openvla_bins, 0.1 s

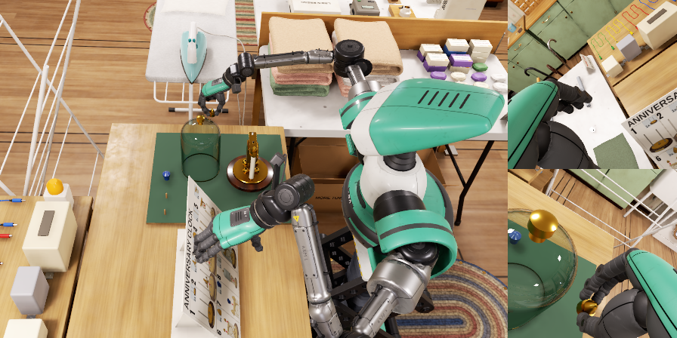R -147 -199 1718, -8 71 70, -99 -12 0, 14, tips 15 30 124, 24 57 125, 6 60 125, -10 41 56, -22 42 51. L -49 157 1001, -8 67 73, 100 2 8, 96, tips 15 12 123, 21 -106 124, 4 -106 125, -13 -107 122, -28 -104 102. Base. Camera 1336, 7 -68 -73

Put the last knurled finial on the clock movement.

136 126 120 128 127 126 0 128 128 128 128 128 128 128 128 128 128 128 128 128 128 128 128 128 128 128 128 128 255 128 128 128 128 128 128 128 128 128 128 128 128 128 128 128 128 128 128
